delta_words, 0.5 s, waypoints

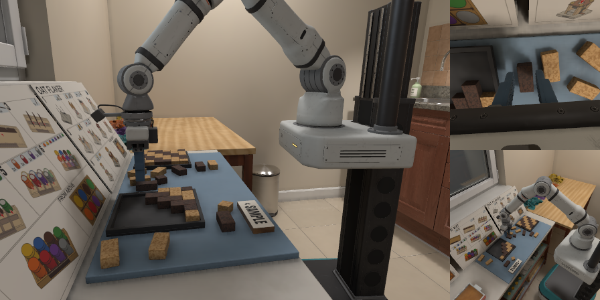R -206 225 684, 0 100 0, -24 0 97, 31. Camera 278, 0 23 97, 100 -1 0

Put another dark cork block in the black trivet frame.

R down 19 ccw 1 open 1
